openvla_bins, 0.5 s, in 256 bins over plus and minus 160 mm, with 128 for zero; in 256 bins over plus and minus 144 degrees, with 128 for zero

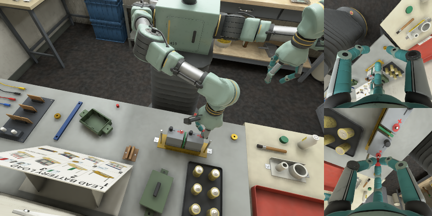R 167 90 695, -3 57 82, 22 -80 57, 9, tips 0 -12 146, 10 6 146, -12 7 146. L 437 -120 678, -3 57 82, 88 40 -25, 46, tips 0 31 146, 26 -15 146, -27 -16 146. Base. Camera 776, 2 -57 -82

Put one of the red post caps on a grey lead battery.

128 136 141 128 128 128 0 128 128 128 128 128 128 128 128 128 128 128 128 128 128 128 82 128 128 128 128 128 128 128 128 128 128 128 128
